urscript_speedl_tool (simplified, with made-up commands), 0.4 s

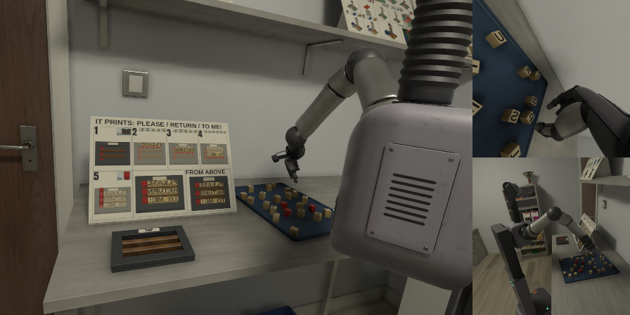R 246 298 1014, 34 94 4, -12 0 99, 17, tips 12 18 104, 13 60 106, 5 37 62, -8 34 55. Base. Camera 379, 2 23 97, 99 -10 0

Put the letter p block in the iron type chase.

speedl(in_tool([0.007, 0.010, 0.097, -0.02, 0.01, -0.02]), a=5)
rq_move(199)
set_thumb([0.000, 0.000, 0.000])
set_index([0.000, 0.000, 0.000])
set_middle([0.000, 0.000, 0.000])
set_ring([0.000, 0.000, 0.000])
set_base([0.000, 0.000, 0.000])
